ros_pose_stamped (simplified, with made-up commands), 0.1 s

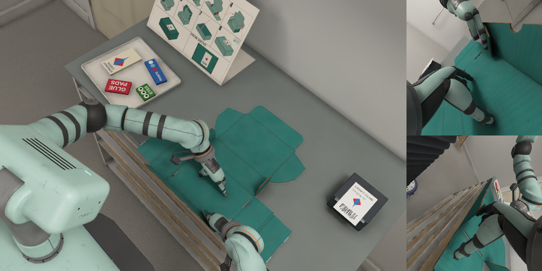R 402 -116 35, 33 1 -94, 0 100 1, 60, tips 13 -10 103, 12 88 103, 5 37 63. L 484 1 11, 0 -1 -100, -9 100 -1, 60, tips 13 11 102, 13 -86 104, 5 -37 63. Base. Camera 77 -314 1110, 39 36 -85, 72 -69 4
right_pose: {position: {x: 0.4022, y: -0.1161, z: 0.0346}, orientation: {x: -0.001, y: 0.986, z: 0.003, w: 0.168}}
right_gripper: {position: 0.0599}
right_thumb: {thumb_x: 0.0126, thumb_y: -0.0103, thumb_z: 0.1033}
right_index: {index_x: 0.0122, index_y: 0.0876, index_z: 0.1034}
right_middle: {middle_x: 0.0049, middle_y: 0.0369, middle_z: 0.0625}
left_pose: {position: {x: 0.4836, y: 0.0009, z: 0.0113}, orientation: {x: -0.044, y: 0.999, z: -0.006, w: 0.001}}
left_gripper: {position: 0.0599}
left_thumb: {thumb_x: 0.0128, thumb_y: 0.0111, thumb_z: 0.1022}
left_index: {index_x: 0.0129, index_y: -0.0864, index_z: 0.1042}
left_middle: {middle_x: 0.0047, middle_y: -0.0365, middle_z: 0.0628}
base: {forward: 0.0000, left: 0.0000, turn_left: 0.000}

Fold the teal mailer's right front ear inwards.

right_pose: {position: {x: 0.3989, y: -0.1146, z: 0.0331}, orientation: {x: -0.001, y: 0.986, z: 0.003, w: 0.164}}
right_gripper: {position: 0.0593}
right_thumb: {thumb_x: 0.0126, thumb_y: -0.0106, thumb_z: 0.1037}
right_index: {index_x: 0.0122, index_y: 0.0856, index_z: 0.1044}
right_middle: {middle_x: 0.0049, middle_y: 0.0368, middle_z: 0.0625}
left_pose: {position: {x: 0.4827, y: 0.0022, z: 0.0028}, orientation: {x: -0.045, y: 0.999, z: -0.006, w: -0.001}}
left_gripper: {position: 0.0449}
left_thumb: {thumb_x: 0.0148, thumb_y: 0.0051, thumb_z: 0.1032}
left_index: {index_x: 0.0149, index_y: -0.0737, index_z: 0.1069}
left_middle: {middle_x: 0.0047, middle_y: -0.0366, middle_z: 0.0628}
base: {forward: 0.0001, left: 0.0000, turn_left: 0.000}
